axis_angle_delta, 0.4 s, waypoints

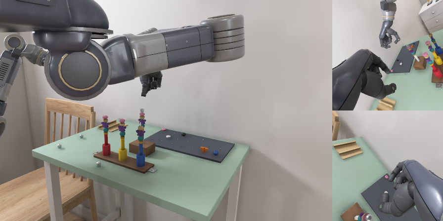R 537 -44 205, 1 9 -100, 91 42 4, 17, tips 17 25 106, 17 69 107, 7 44 74, -10 41 66, -21 39 59. L 399 184 242, 25 -36 -90, -51 74 -44, 14, tips 15 -27 125, 15 -68 126, 6 -44 74, -10 -40 66, -22 -39 60. Base. Camera -215 -558 391, 84 47 -26, 49 -87 2

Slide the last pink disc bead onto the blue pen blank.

right position: 8.9 0.5 -7.0; rotation: 0.12 0.02 -0.99 26.7; gripper: 1.7; thumb: 0.0 0.0 0.0; index: 0.0 0.0 0.0; middle: 0.0 0.0 0.0; ring: 0.0 0.0 0.0; little: 0.0 0.0 -0.1
left position: 0.0 0.0 0.0; rotation: -0.25 0.96 -0.13 0.2; gripper: 1.5; thumb: -0.1 0.1 -0.1; index: 0.0 0.0 0.0; middle: 0.0 0.1 0.0; ring: 0.0 0.0 0.0; little: 0.0 0.0 -0.1
base: 0.0 0.0 0.0
